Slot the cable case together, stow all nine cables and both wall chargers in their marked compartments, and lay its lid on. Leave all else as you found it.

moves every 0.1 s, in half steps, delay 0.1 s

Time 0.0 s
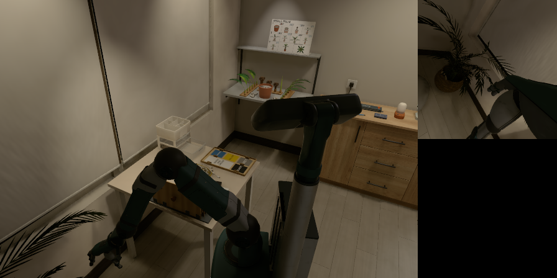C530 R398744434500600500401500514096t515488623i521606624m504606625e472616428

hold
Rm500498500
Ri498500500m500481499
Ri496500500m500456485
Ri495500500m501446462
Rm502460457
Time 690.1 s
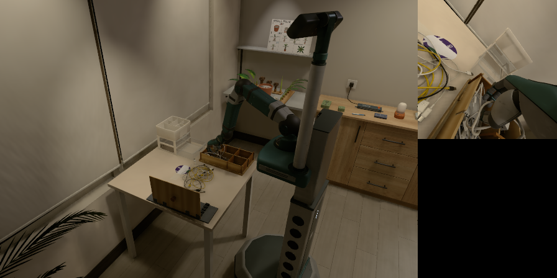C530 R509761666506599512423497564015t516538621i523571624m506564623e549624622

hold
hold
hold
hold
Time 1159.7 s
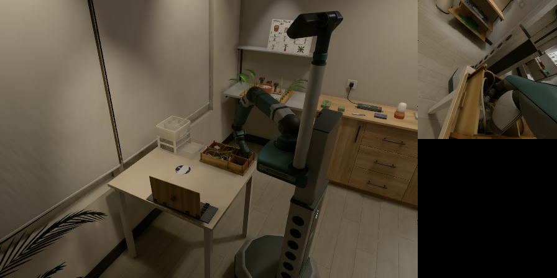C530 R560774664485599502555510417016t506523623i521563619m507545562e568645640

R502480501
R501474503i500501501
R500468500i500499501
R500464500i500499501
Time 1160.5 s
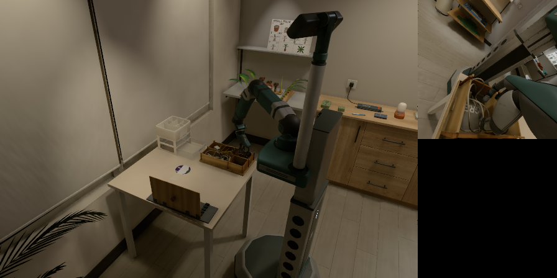C530 R560759664484599502555510417019t506523623i521568623m507545562e570632637

R500454500i500502501
R500470500i500502501
R500488500i500502501
Ri500502501
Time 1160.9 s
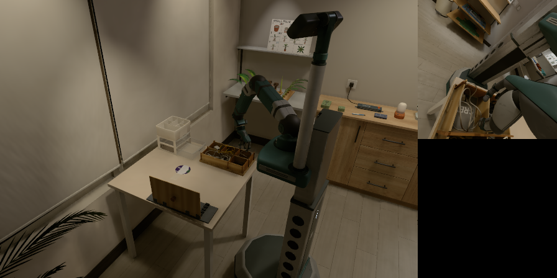C530 R561753664484599502555510417020t506523623i521571624m507545562e570627636

hold
R500498500
R501472503499492506500
R500442507500478516500
R503442515503452534500
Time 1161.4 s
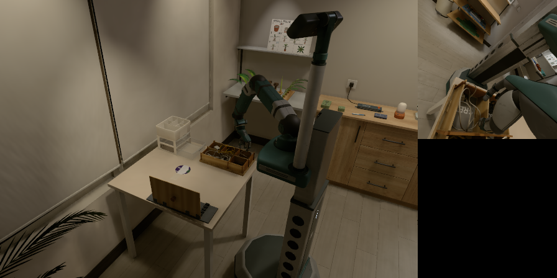C530 R560749664482598501558511419021t506523623i521572625m507545562e572622634

R505464524504424549500
R503482530506408554500
R501490533509402552500
R500492532512398546500
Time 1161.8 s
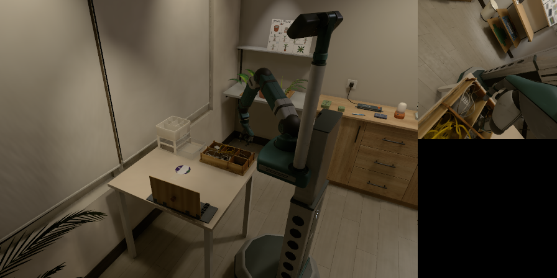C530 R560742669453587485583538459021t506523623i521572625m507545562e578614633

R498494531515396541500
R496496530517394535500
R492498530517394531500
R490496529520392525500
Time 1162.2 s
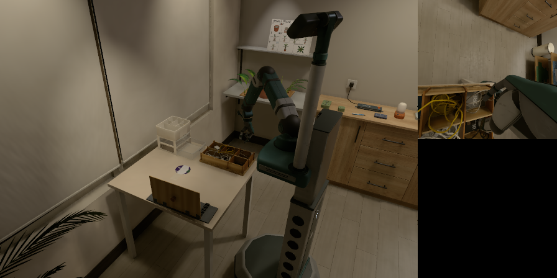C530 R559741674452576456574562526021t506523623i521572625m507545562e581613633

R491496527520392521500
R490494524521390515500
R489494523522390510500
R488494521524390507500
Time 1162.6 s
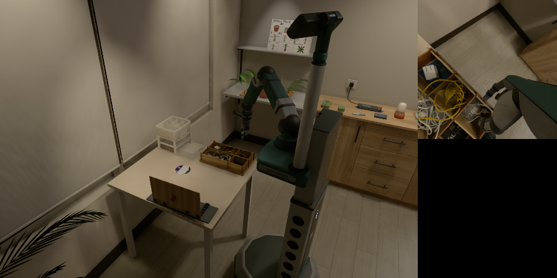C530 R558740679483578440524562575021t506523623i521572625m507545562e580613633

R489494519524396502500
R493496512516430500500
R497500505507470500500
hold
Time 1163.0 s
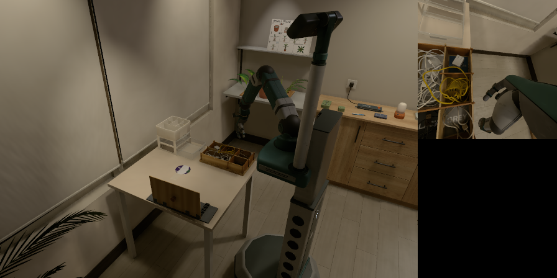C530 R558739683515586450476552582021t506523623i521572625m507545562e579612632

hold
hold
Rt500497501i500504501m500499503
Rt502487502i501514502m499496518
Rt506477502i502522501m498518550
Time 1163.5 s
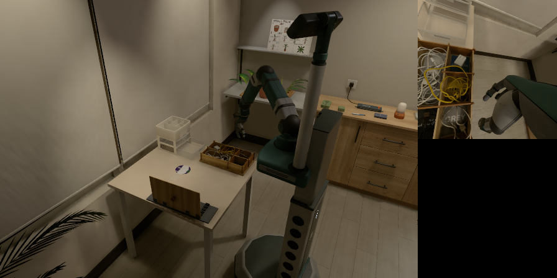C530 R558739683516586451473551582022t506522623i521573625m507545563e579612632

Rt508474500i503527498m499553557
Rt507481499m501559539
Rt504488498m502543512
Rt501493498i500503499m501520500
